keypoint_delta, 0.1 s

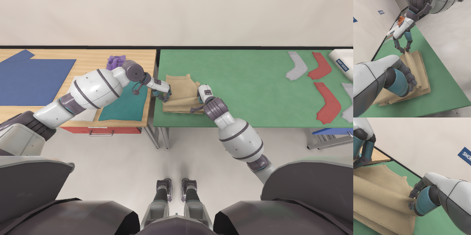R 149 621 456, 0 94 34, 0 -34 94, 1, tips 21 52 151, 31 74 154, 5 74 154. L -84 617 443, 0 100 0, -99 0 -17, 0, tips 14 -56 150, 31 -65 154, 6 -68 154. Base. Head 0 63. Camera 1514, 0 89 45, 100 0 0

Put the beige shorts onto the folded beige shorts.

R500502498500498504500501496t504525489i499479491m501489495 L500503498500500499500500499t511475489i498520490m501510495 B500500500
